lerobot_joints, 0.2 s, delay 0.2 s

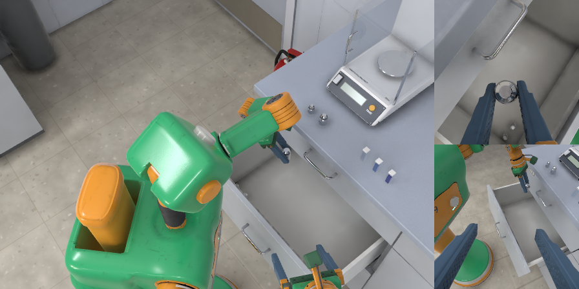R joints 121 42 -85 80 -27 92 -52, 307 -41 696, -25 71 -66, 95 32 -1, 80. L joints 115 24 123 121 108 66 -155, 275 387 369, 48 -4 -88, -10 -100 -1, 28. Torso joints 698. Camera 250 -373 1627, -13 52 -84, 99 14 -6
{"right_j1.pos": 121.1, "right_j2.pos": 41.6, "right_j3.pos": -85.0, "right_j4.pos": 79.6, "right_j5.pos": -26.7, "right_j6.pos": 91.8, "right_j7.pos": -52.1, "right_grip.pos": 100, "left_j1.pos": 115.5, "left_j2.pos": 24.3, "left_j3.pos": 122.8, "left_j4.pos": 121.1, "left_j5.pos": 107.9, "left_j6.pos": 66.3, "left_j7.pos": -154.9, "left_grip.pos": 35, "t1.pos": 697.9}

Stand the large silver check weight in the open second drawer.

{"right_j1.pos": 121.3, "right_j2.pos": 41.5, "right_j3.pos": -85.2, "right_j4.pos": 79.4, "right_j5.pos": -26.5, "right_j6.pos": 91.8, "right_j7.pos": -52.2, "right_grip.pos": 100, "left_j1.pos": 115.5, "left_j2.pos": 24.2, "left_j3.pos": 122.6, "left_j4.pos": 121.0, "left_j5.pos": 107.7, "left_j6.pos": 66.4, "left_j7.pos": -154.7, "left_grip.pos": 23, "t1.pos": 654.7}
